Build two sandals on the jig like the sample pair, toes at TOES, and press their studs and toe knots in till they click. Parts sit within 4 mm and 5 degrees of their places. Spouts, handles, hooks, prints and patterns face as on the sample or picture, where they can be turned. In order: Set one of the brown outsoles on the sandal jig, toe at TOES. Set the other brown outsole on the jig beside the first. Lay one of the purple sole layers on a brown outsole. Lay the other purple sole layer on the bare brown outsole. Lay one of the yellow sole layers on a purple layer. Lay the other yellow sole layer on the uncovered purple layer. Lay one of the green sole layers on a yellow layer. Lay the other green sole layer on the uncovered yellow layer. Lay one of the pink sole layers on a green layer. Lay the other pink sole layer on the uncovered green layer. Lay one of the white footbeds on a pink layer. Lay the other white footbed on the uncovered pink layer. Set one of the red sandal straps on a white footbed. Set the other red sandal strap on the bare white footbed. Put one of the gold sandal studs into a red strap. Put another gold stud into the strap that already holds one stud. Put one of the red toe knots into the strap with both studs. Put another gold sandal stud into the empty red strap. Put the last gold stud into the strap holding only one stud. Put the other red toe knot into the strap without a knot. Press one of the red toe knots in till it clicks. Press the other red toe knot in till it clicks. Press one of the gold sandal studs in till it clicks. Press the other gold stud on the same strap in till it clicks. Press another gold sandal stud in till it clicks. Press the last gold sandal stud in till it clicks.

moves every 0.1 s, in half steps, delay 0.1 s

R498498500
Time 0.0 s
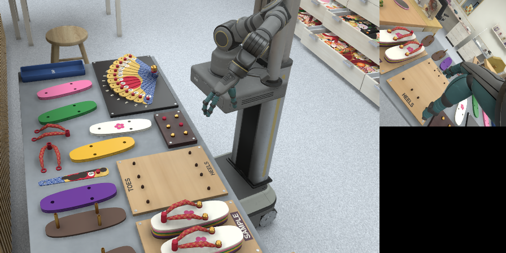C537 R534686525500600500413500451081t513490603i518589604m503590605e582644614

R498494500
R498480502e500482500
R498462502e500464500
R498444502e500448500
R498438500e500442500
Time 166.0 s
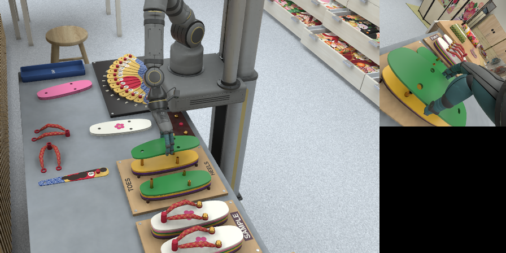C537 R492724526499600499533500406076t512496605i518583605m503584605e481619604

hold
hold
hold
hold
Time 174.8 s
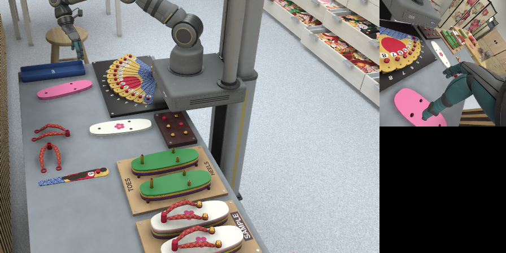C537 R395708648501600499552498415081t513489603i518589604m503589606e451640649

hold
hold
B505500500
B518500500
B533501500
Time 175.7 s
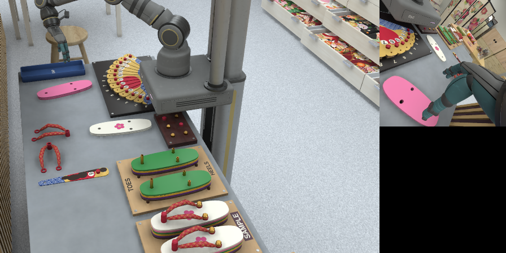C537 R379708642501600499552498415081t513489603i518589604m503589606e435640644

hold
hold
hold
hold
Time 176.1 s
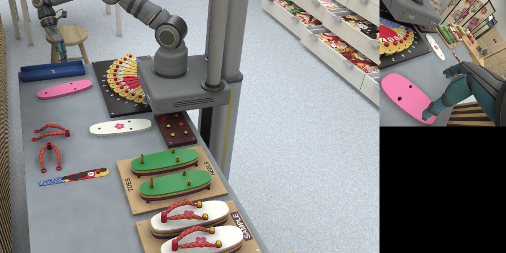C537 R380708642501600498552498415081t513489603i518589604m503589606e435640644

hold
R500512500
R500530500
R500554500
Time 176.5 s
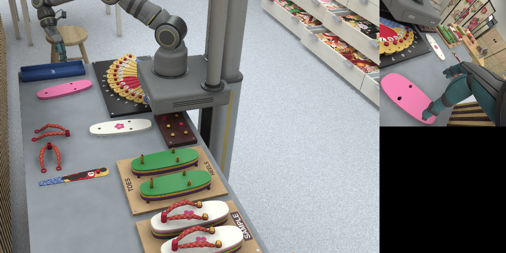C537 R380708642501600498552498415081t513489603i518589604m503589606e435640644

R500572500
R500584500
R500586500
R500574500
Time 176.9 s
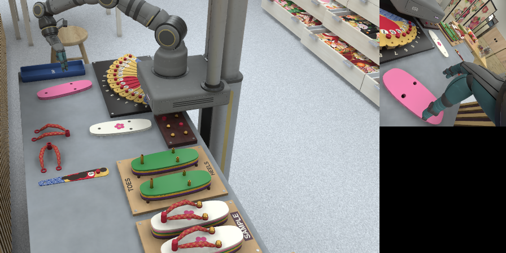C537 R380721642501600498552498415081t513489603i518589604m503589606e433645645

R500556500
R500534500
hold
hold
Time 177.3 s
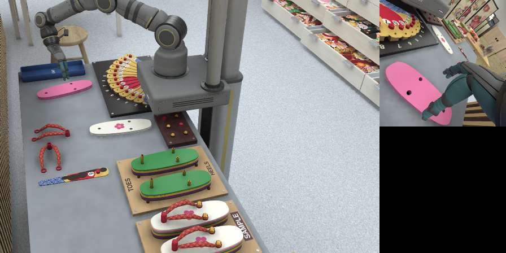C537 R380728642501600498552498415081t513489603i518589604m503589606e431649645

hold
hold
R502514498
R501530496
R503550493
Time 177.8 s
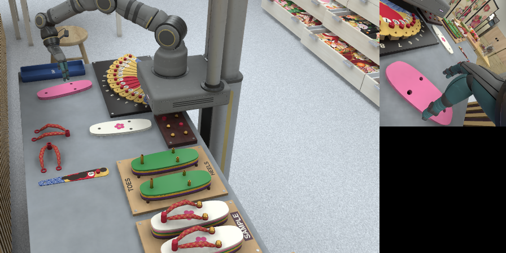C537 R380729642501600499552498415081t513489603i518589604m503589606e431650645

R503562491
R503566491
R503564493
R501552496
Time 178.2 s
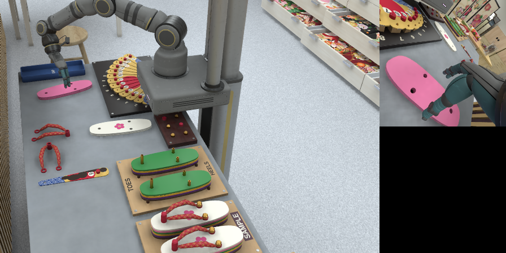C537 R380737641501600498552498415081t513489603i518589604m503589606e430654645

R502540498
R500524500
hold
hold
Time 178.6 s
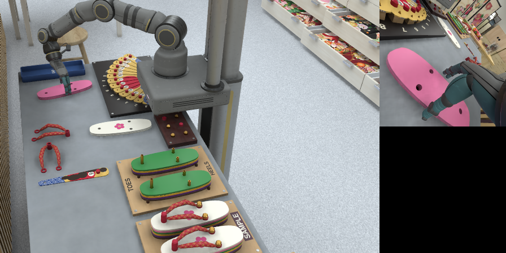C537 R380745640501600498552498415081t513489603i518589604m503589606e429658646

hold
hold
Rt500505501i500495501m500496499
hold
Rt500506501i500495501m500495500
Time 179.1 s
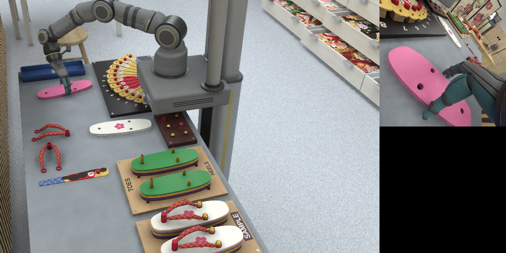C537 R380745640501600498552498415081t513492604i518585605m503586605e429659646

Ri500494500m500494500
Rm500494500
Rt500499500i500500501m500499500
Rt500500501
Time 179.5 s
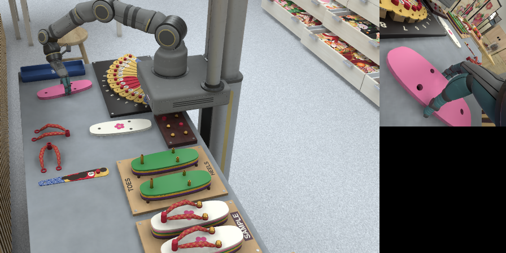C537 R380745640501600499552498415077t513493603i518582605m503582605e429658646

Rt500501501
R500490500i500498500
R500474500
R500448500t500501500
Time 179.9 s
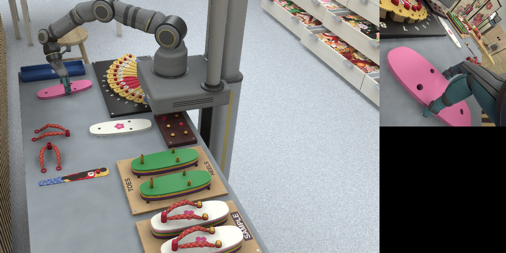C537 R380744640501600498552498415077t513493604i518582606m503583605e429658646

R500418500t500502500m500499500
R502394498t500502501i500499500
R503378493i500498500m500498501
R514378475e533414476
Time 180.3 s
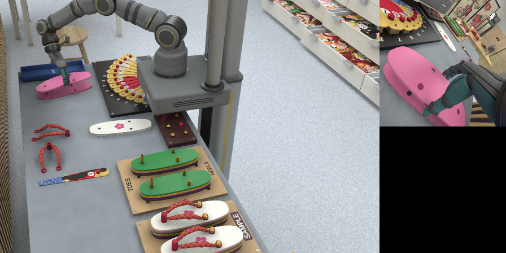C537 R380730640500600499552499415077t513493604i518582606m503582605e432648645

R532392450500504498500m500498500
R552418420502508498500
R568450397502510498500
R576474384502512498500
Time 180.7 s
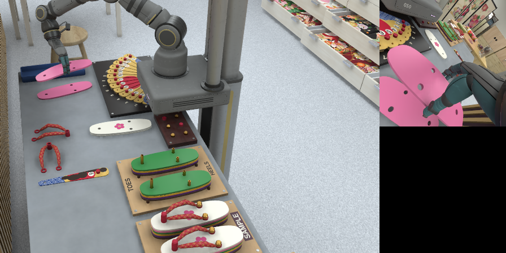C537 R387716631501600499549499413076t513493604i518581606m503581605e439633640

R581490377500512498500
R583496375500514498500
R584498372500514498500
R584500374499514496500
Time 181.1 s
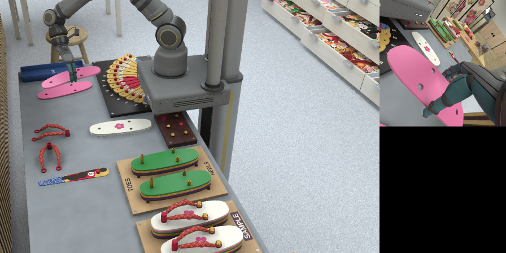C537 R399714611501600500543499410076t513493604i518581606m503581605e448623633

R584500372499512496500
R581500379499512496500
R576502386500512498500
R565506404500510498500
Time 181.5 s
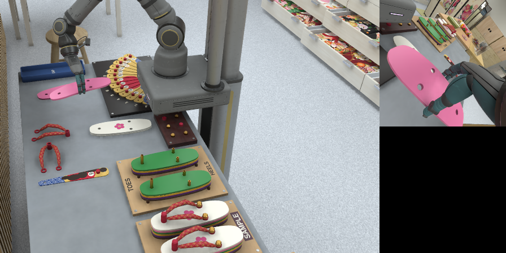C537 R410715594503600499538498407076t513493604i518581606m503581605e453618629

R549510427500508498500
R533512452
hold
R506504489500502500500
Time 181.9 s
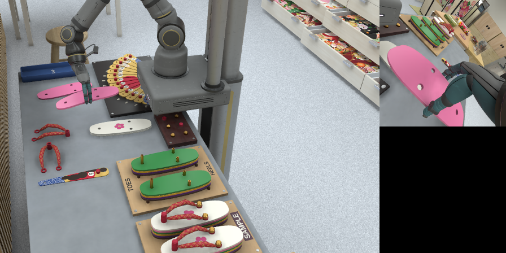C537 R418716582504600500534498406076t513493604i518581606m503581605e457615625

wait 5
R498500502
hold
hold
B499502500
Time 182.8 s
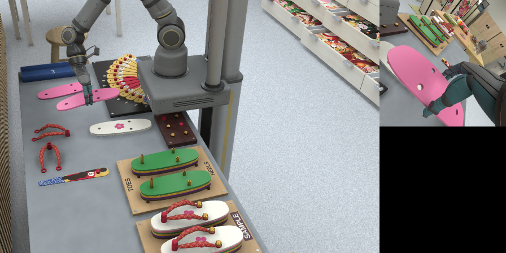C537 R418717582503600500533499406076t513493604i518581606m503581605e457615625

B496507500
B492515500
R502498500 B488524500
B484532500
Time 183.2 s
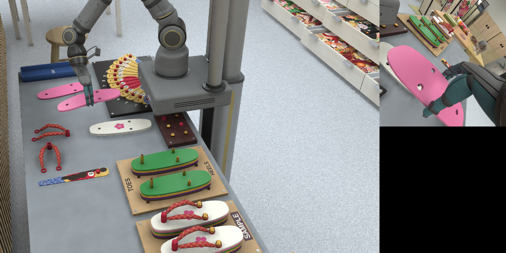C537 R420717580504600499533498406076t513493604i518581606m503581605e459616623

B480540500
B476546500
B473552500
B471557500
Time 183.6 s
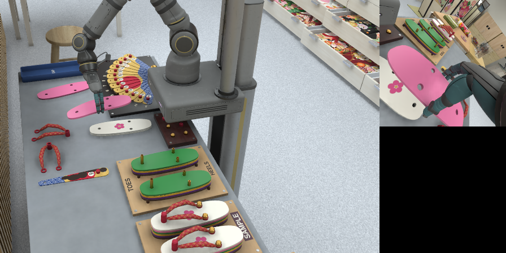C537 R434717566504600500533498406076t513493604i518581606m503581605e476615607

B469561500
B468564500
B466566499
B466567499
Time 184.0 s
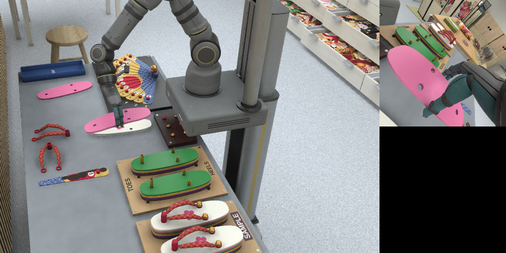C537 R452717549504600500533498406076t513493604i518581606m503581605e491615592

B466567500
B467565500
B468562500
B470558500
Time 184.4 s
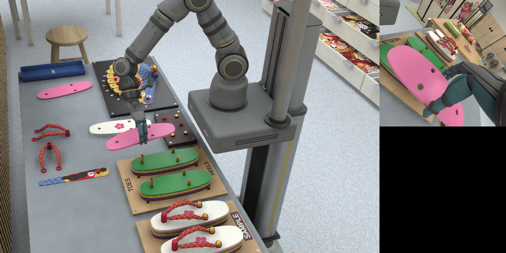C537 R476717525503600500533499406076t513493604i518581606m503581605e518615566

B473554500
B476549500
B479542500
B482534500
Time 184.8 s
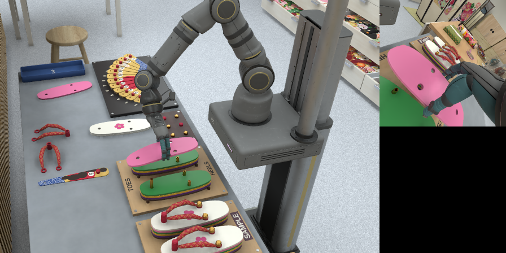C537 R493717508503600500533499406076t513493604i518581606m503581605e534615549

B486527500
B490519500
B495510500
hold
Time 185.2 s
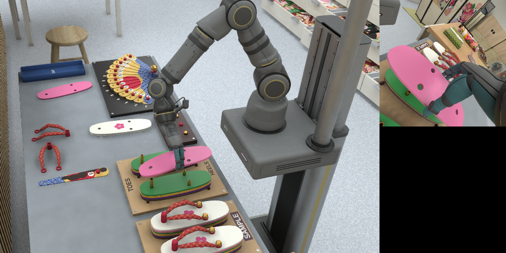C537 R501716500503600500533499406076t513493604i518581606m503581605e541615543

hold
hold
hold
hold
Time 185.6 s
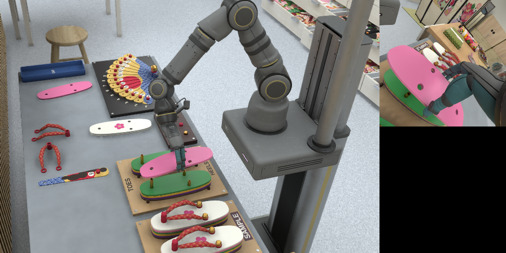C537 R501717500504600500533498406076t513493604i518581606m503581605e540615543

hold
R500510498499500504500
R502522498498500511500
R503534495496500515500
R503538495495500517500
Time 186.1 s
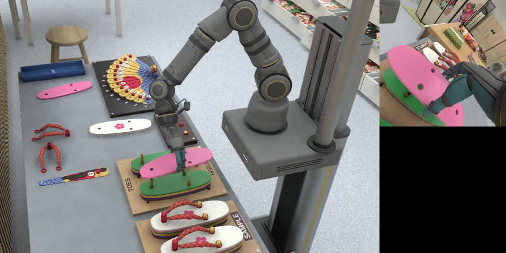C537 R501718499501600499533499406076t513493604i518581606m503581605e540616543

R505538495495498517500
R503534495497498517500
R501524496
R502514498499500506500
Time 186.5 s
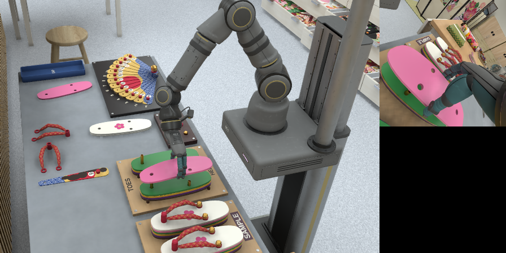C537 R502724498492600497534500406076t513493604i518581606m503581605e539617544

hold
hold
hold
hold
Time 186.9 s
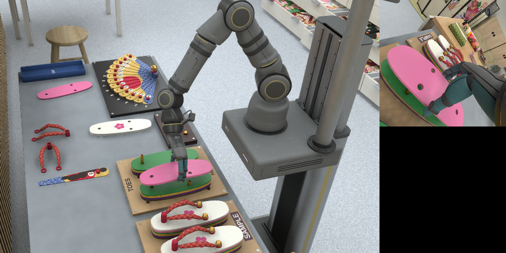C537 R502725498490599496534500406076t513493604i518581606m503581605e538617544

R498504500
R498510500500500502500
R498518500
R500524500
R500528502
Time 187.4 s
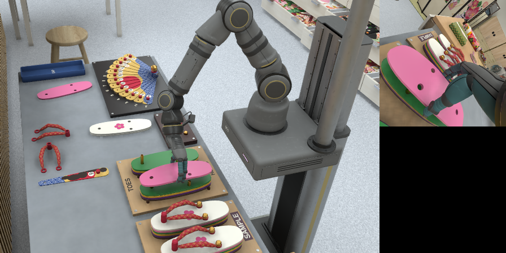C537 R502728498489599497534500406076t513493604i518581606m503581605e537618544

R500530502
R500530500
R498528500
R498530500
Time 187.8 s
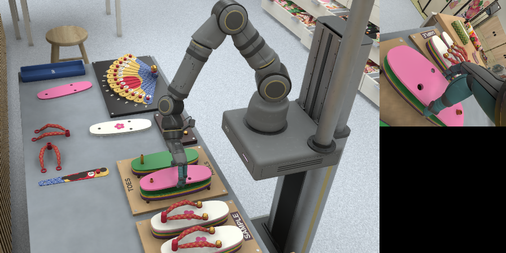C537 R502732498489599496534500406076t513493604i518581606m503581605e533620544

R498532502
R500524502
hold
R500506500
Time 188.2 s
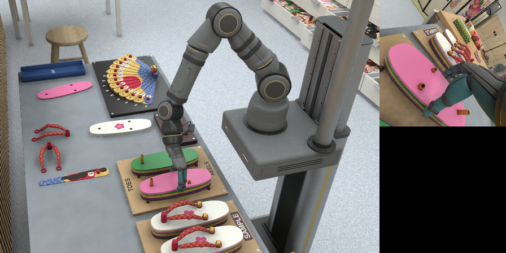C537 R502736498489599496534500406076t513493604i518581606m503581605e530623545

R500502500
hold
hold
Rt499502500m500499500
Rt500501500m500499500
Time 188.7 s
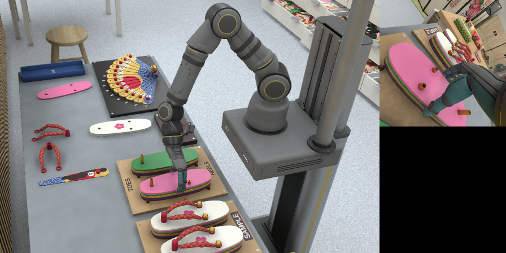C537 R502737498489599496534500406076t513493604i518581606m503581605e530623545

Rt500499500i500501500m500501500
Rt500499500i500502500m500502500
Rt500498500i500503500m500503500
Rt500498499i500503500m500503500
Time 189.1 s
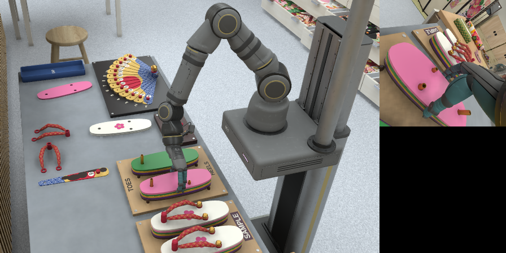C537 R502737498489599496534500406079t512491604i518583606m503583605e530623545

Ri500505499m500507500
hold
hold
hold
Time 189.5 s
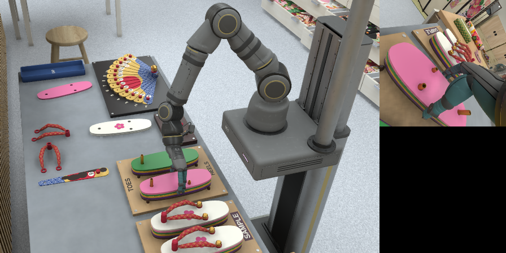C537 R502737498489599497534500406081t513490603i518588605m503590605e530623545

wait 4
R498496500
R498482500
R498462502
R495432509
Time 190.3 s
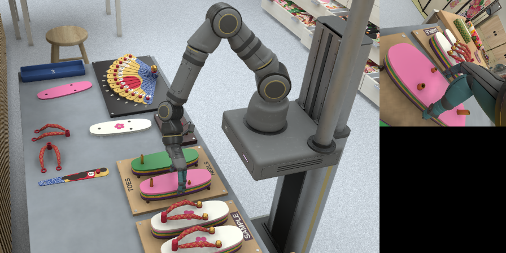C537 R502736498489599496534500406081t512489603i518588604m503590605e530623545

R487412520500498498500
R469410548499496496500
R450426575499492496500
R434452602501490494500
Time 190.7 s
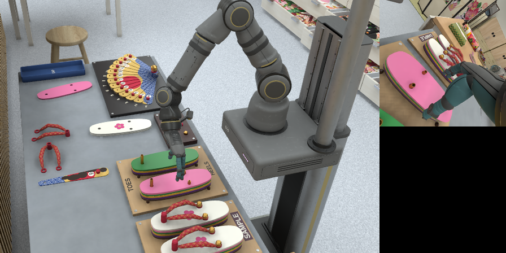C537 R498722504490599496535500406081t512489603i518588604m503590605e539616546

R424476616501488494500
R419490625503488493500
R418498627503488493500
R418500629503488493500
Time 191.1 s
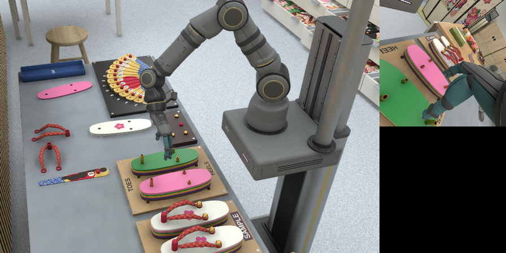C537 R488719519493600496541499409081t512489603i518588604m503590605e536618549

R418502627503486493500
R418502627503486493500
R419502625503488493500
R424502618503488495500e444578532
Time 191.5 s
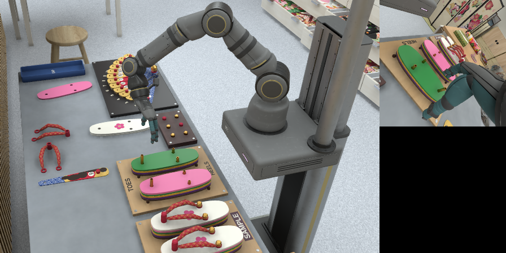C537 R476719539497600496547498412081t512489603i518588604m503590605e527627555

R431504607503490495500
R445508584504492497500
R462512561504494497500
R478512536
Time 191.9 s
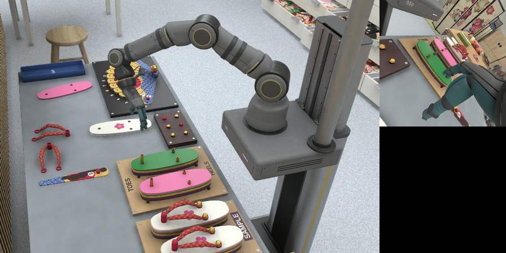C537 R466720555500600498552498414081t512489603i518588604m503590605e519639560

hold
hold
hold
hold
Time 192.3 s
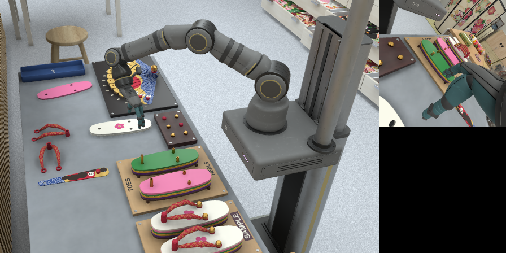C537 R464721558501600499552499415081t512489603i518588604m503590605e516644562

hold
R500498500
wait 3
B502497500
B505491500
B509482500
B513473500
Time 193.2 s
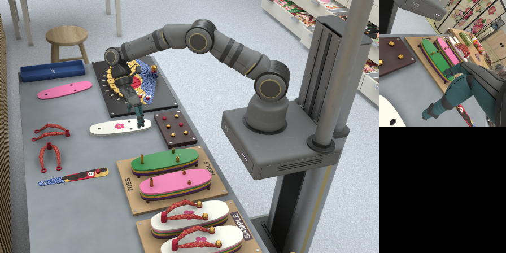C537 R462721559500600499552499415081t512489603i518588604m503590605e514644564

B518465500
B522458500
B525452500
B527447501
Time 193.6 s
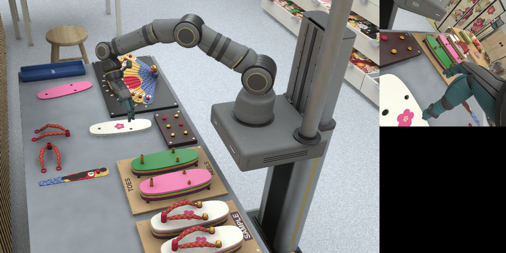C537 R450721571500600499552499415081t512489603i518588604m503590605e501644577

B530442501
B532438500
B533435500
B534434500
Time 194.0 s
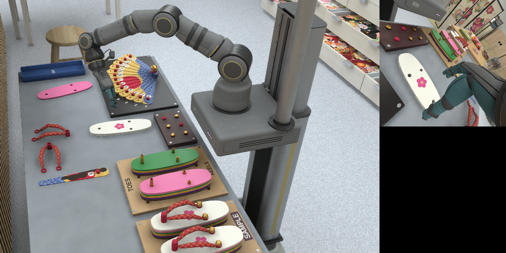C537 R431721590501600499553499415081t512489603i518588604m503590605e481644597

B534433501
B534434500
B533436500
B531439500
